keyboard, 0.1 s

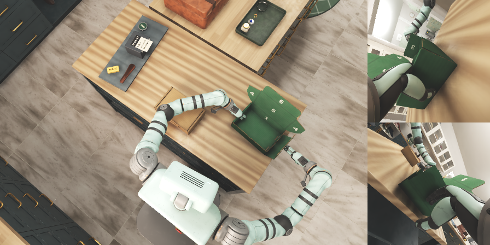R 493 1380 223, -16 87 46, -62 -45 65, 50, tips 12 8 105, 17 71 105, 4 70 105. L 258 1423 443, 39 92 6, -73 26 64, 6, tips 10 -31 103, 17 -49 104, 4 -51 104. Base. Camera 1444, -4 96 28, 100 4 0

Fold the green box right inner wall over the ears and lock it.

R> a8 r6 w8 i1 j1 z5 middle 0 1 0 L> x6
